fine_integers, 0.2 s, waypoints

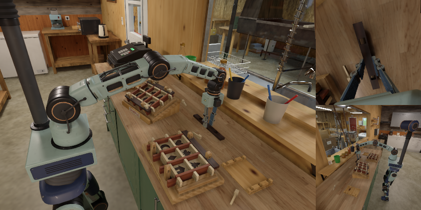R 713 12 38, 0 0 -100, 100 -1 0, 28. Base. Camera 78 -686 650, 37 79 -49, 91 -41 2
71339,1218,3849,-22268,-22152,-3,2799,0,0,0

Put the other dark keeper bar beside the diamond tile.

70752,998,7831,-22270,-22147,-9,1815,-1,-14,0
